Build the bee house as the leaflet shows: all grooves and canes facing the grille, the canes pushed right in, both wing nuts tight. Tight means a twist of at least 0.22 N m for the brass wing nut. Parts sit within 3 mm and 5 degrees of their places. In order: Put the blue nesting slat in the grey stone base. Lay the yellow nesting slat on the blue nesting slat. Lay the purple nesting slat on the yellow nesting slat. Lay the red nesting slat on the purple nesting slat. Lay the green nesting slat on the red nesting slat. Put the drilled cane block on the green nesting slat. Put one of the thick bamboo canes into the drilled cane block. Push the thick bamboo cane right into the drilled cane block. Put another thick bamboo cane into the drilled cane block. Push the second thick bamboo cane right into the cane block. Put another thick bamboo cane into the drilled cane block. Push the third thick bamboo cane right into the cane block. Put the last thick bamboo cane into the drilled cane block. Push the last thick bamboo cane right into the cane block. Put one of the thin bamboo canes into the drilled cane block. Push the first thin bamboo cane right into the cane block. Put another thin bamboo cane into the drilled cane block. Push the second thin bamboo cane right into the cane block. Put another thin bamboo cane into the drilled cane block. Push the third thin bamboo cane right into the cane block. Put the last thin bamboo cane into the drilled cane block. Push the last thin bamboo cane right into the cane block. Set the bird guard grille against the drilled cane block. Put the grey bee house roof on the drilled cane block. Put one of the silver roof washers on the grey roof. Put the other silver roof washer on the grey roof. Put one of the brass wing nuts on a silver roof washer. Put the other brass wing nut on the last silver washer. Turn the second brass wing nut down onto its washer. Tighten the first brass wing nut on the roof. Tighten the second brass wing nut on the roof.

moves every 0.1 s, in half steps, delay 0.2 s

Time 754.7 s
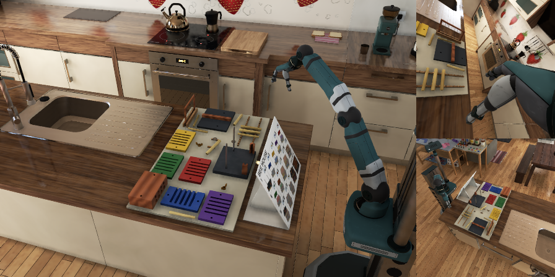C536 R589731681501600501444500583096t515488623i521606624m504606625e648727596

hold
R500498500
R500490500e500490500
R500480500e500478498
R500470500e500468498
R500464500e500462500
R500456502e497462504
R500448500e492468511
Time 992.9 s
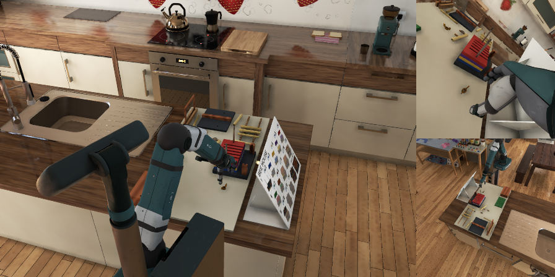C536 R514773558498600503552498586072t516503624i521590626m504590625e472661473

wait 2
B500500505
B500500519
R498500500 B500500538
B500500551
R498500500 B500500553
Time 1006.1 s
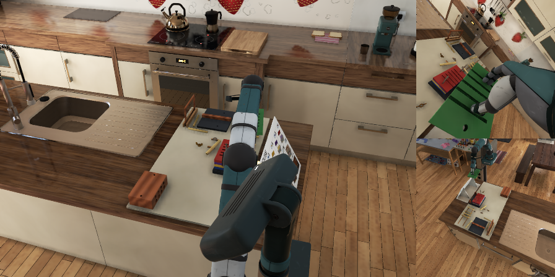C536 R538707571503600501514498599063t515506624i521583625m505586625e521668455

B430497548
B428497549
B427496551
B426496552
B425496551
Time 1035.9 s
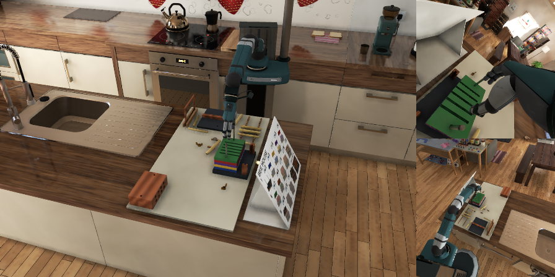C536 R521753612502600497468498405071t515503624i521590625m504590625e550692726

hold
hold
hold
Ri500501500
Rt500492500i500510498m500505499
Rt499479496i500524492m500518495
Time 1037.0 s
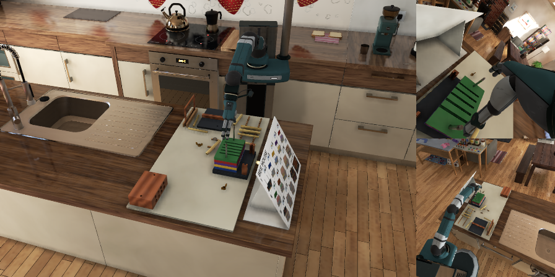C536 R521752612502600497468498405096t515470613i521623612m504622614e550690726

hold
R497502504t501505505i500490508m500490508
R494506515500498502500t500512509i500488510m500488510
R486512532499498504500t500512508i500488509m500488509
R474520555501496508500t500509506i500494504m500495504
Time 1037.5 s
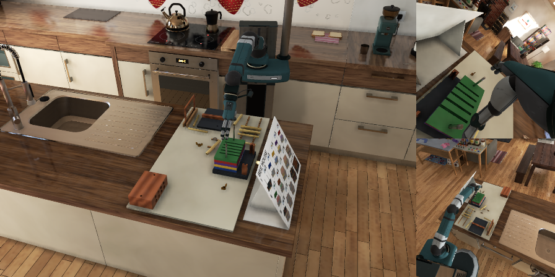C536 R521752612502600497468498405096t515465608i521628609m504628611e550690726

R466530576501494510500t500502502i500499500m500500499
R460536589500494512500t500501500i500495502m500498500
R459538595502494512500t500497498i500499501m500499501
R457538595502496512500t500499500
R455540595502496514500t500503502i500501500m501500500
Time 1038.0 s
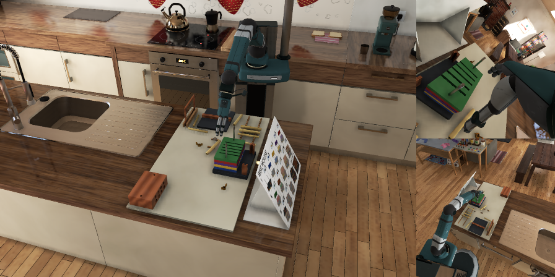C536 R512759631493600497472495404096t515477617i521614618m504617618e549677736

R455540595504496515500t500512505i500493503m500495501
R455540597504498513500t500501500i500500501m500500501
R455540597504498513500t500498499i500502499m500501500
R455540595504498515500
R453540595504500515500i500501499
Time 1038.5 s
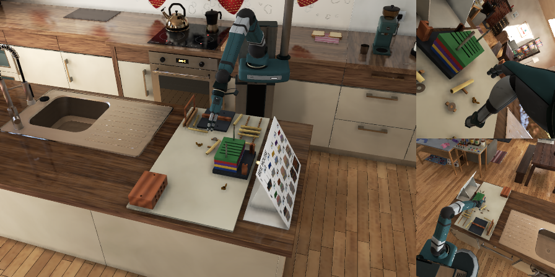C536 R502769653481598498476494403096t515483620i521612620m504614620e547667748

R453540597506500513500
R453540597506502513500
R455540595506502513500
R455540597506502515500
R455538595506502515500
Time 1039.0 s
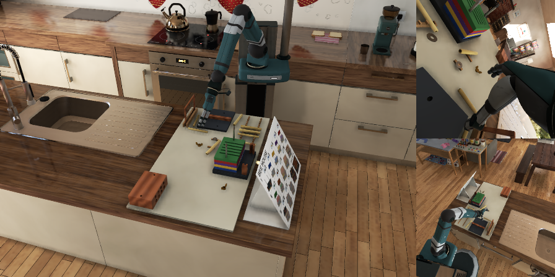C536 R490780679469595502477494403096t515479618i521615618m504616619e542664755

R456536587506504513500
R462532576507504509500
R472522555505504507500
R484512532503502504500
R492504515
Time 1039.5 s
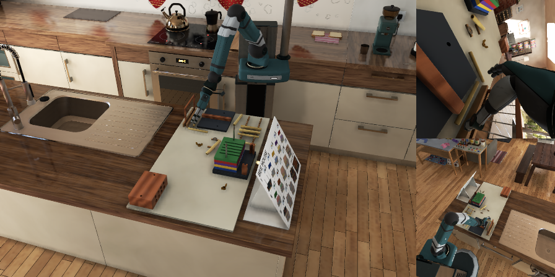C536 R478790703457590508475497403096t515478618i521615618m504616619e535665759

hold
R498500502
hold
hold
R500510500
R502522500
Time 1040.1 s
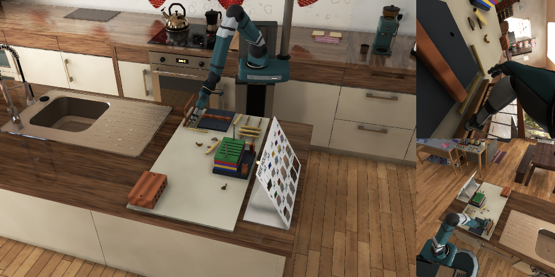C536 R477791706456589509474497403096t515478618i521615618m504616619e533665760

R502528500
R500528500
R500524500
R502516500
R502508500
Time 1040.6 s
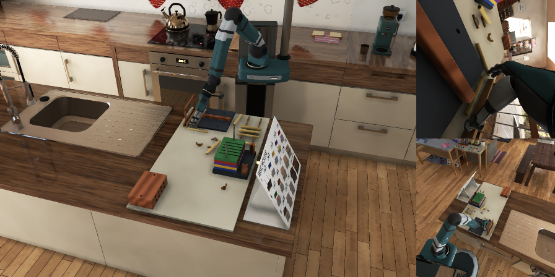C536 R477796706456589509474497403096t515478618i521615618m504616619e531669757

hold
hold
hold
R500500500t500505503i500495503m500490506
hold
Rt500504502i500495503m500495503
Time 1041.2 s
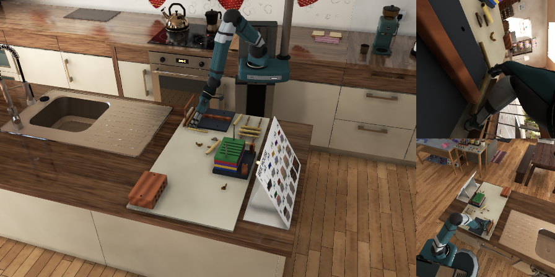C536 R477799706456589509474497403096t515478618i521615618m504616619e530670756

Rt500505503i500495503m500498501
Rt500503501i500499500
Rt500506502i500497501m500497501
Rt500509502i500495501m500497500
hold
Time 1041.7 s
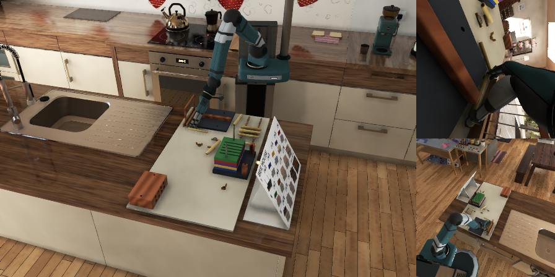C536 R477799706456589509474497403096t515483621i521611622m504607625e530670756

Rt501509503i499492503m500497501
Rt501507502i499490504
hold
Rm500499500
Ri500491503
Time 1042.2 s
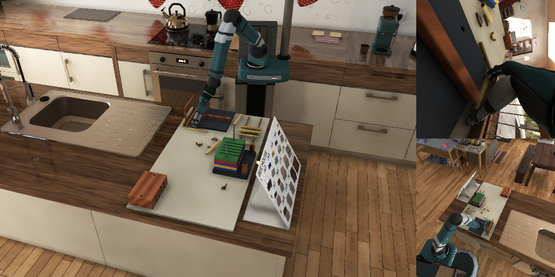C536 R477799706456589509474498403096t515485622i521612621m504603626e530670756

R500496498
R502486498
R504476499
R506470499
R504470499500498500500
R504472499t500505501
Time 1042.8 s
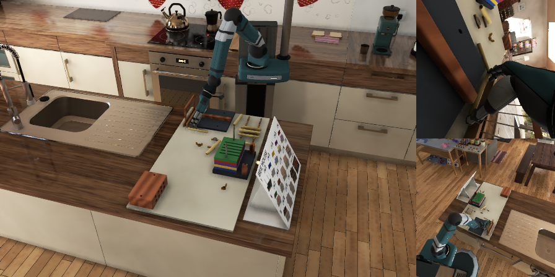C536 R477797706456590509474498403096t515487622i522613621m504602626e531668757

R502480498
hold
hold
hold
R500486500
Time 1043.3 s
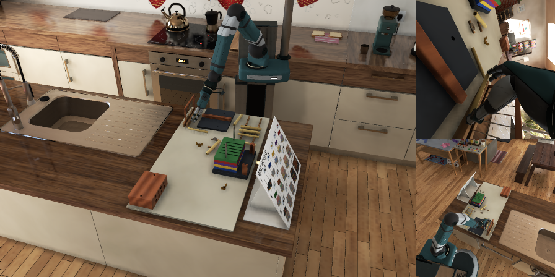C536 R478790706456589509475497403096t515487622i522613621m504602626e535664760

R500470500
R500442502
R500418502
R502402500t500504501i499489504
R500396502
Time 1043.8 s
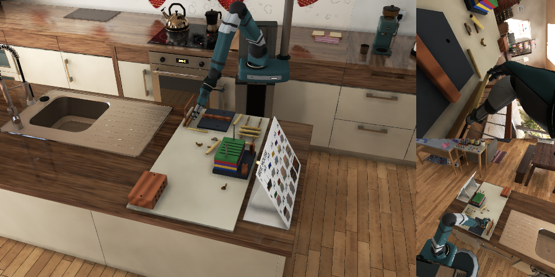C536 R478783706456589509475497403096t515487622i522613621m504602626e538661764

R492404513500506498500
R482420528499512496500
R467448552495522491500
R453474576493532489500
R445492591493538489500
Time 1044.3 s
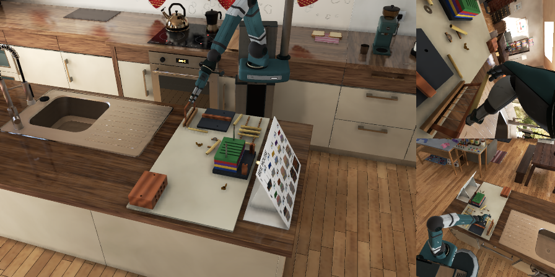C536 R477758709458590510471497404096t515486622i521612621m504602626e551651778

R442498597491540489500
R442500601491542489500
R440500603491544489500
R439500605491544489500
R439500607491544489500
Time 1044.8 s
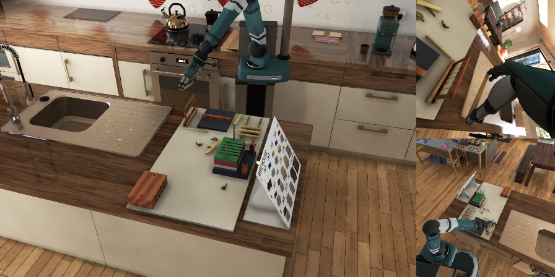C536 R465755731472595515440495420096t515486622i521612621m504602626e552650785

R439500607491544491500t500503501i499491503m500501500
R441500607489542492500t500502500i499493502
R441500607489542492500t500501500i500494502m500502500
R441502609489542492500t500505501i500492503m500501500
R441502609489542492500t499507502i500491503m500499500
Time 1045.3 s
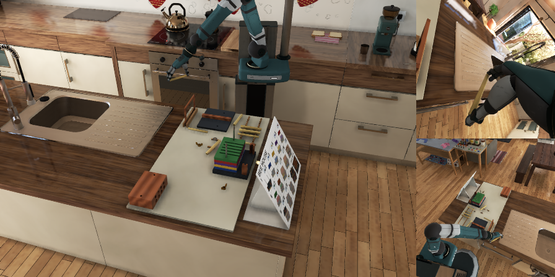C536 R450755758488598513413496450096t515485622i521611621m504602626e547651790

R443500607489540494500
R446500602491536495500i499490503
R453502591490532497500t500507502
R467502568494524497500
R480502546496514499500
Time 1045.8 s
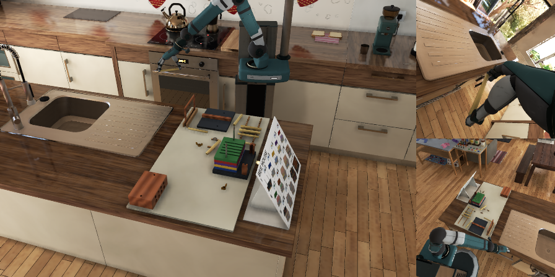C536 R437755782498600506402499483096t515485622i521611621m504602626e538653795

R491502523498508500500
R497500510
hold
hold
hold
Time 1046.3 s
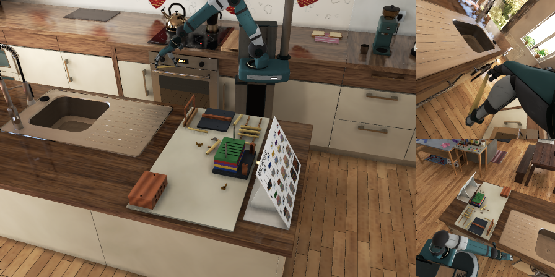C536 R431755794501600501400501499096t515485622i521611621m504602626e534655798

B499500505
B497500514
B494500524
R500500500 B492500534
B490500543
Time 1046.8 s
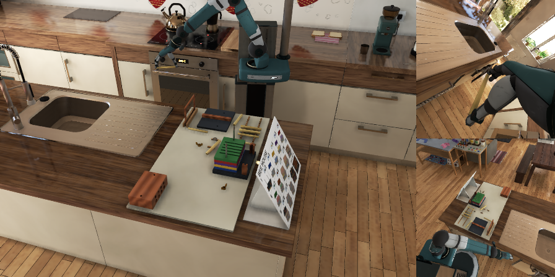C536 R431755791500600501400500496096t515485622i521611621m504602626e534655797

R500500498 B487499552
B485499559
R500498500500498500500 B484499565
B483499570
R500500498 B482499575
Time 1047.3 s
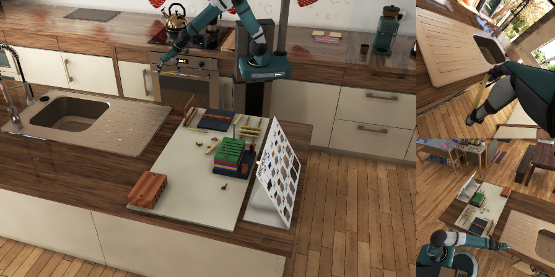C536 R438755772500600501403500478096t515485622i521611621m504602626e537655797

B481499579
B481498582
B480498582
B480498580
R500500500 B481498578
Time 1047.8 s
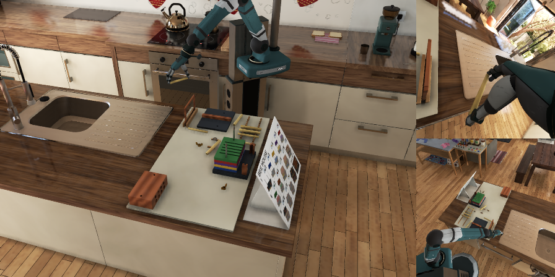C536 R453755747500600501412501453096t515485622i521611621m504602626e543655798

B482498575
B483499571
B484499565
B485499561
R500500500 B487499553
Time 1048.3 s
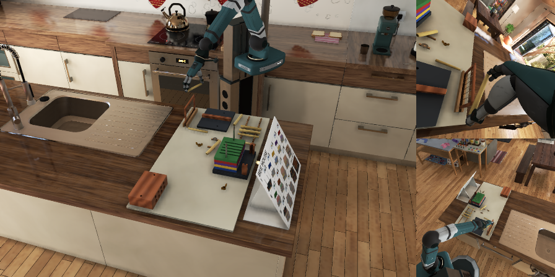C536 R478755724499600501431501428096t515485622i521611621m504602626e548655800

B489499544
B492499535
R500500500 B494499526
R500500500 B496499517
R498500500 B499499508
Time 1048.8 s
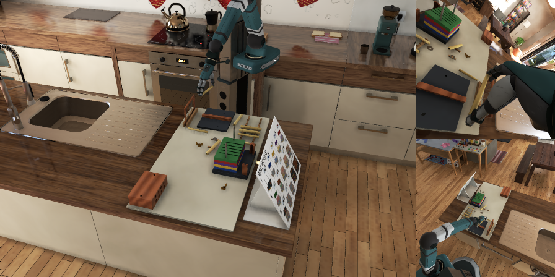C536 R494755715499600501444500417096t515485622i521611621m504602626e551655802

B505500509
R500500500500500500500 B514500519
R504500499 B523500535
B532501549
R504500499 B540502562
